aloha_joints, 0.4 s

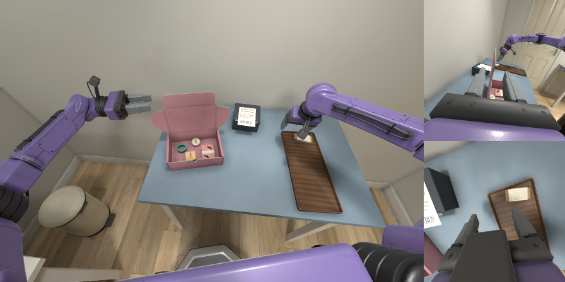R joints 106 74 65 104 -79 -81 78, 539 -402 107, 29 -11 -95, -36 -93 -1, 76. L joints 68 44 110 63 9 -86 112, 613 146 238, 0 -100 -1, -100 0 -1, 39. Torso joints 727. Base. Head -8 53. Camera 124 -10 635, 60 -8 -80, -14 -99 0
[1.183, 0.761, 1.925, 1.106, 0.165, -1.504, 1.948, 0.42, 1.856, 1.287, 1.139, 1.823, -1.384, -1.421, 1.361, 0.81, 0.727, 0.000, 0.000, 0.000, -0.139, 0.926]

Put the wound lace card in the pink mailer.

[1.184, 0.761, 1.925, 1.104, 0.166, -1.506, 1.949, 0.42, 1.835, 1.386, 1.090, 1.702, -1.417, -1.316, 1.190, 0.85, 0.727, 0.000, 0.000, 0.000, -0.139, 0.926]
